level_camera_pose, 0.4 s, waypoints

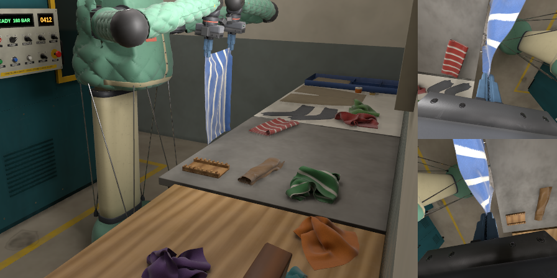R -3 198 1693, -8 100 3, 89 8 -45, 2. L 106 190 1905, -4 99 10, -89 -9 45, 2. Base. Camera 1393, 1 32 95, 100 -2 0
R499549673492600503589508455002 L526547726496599510411491545002 B500500500

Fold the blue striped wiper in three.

R504553668492600504589509455000 L531551721495599510411491545001
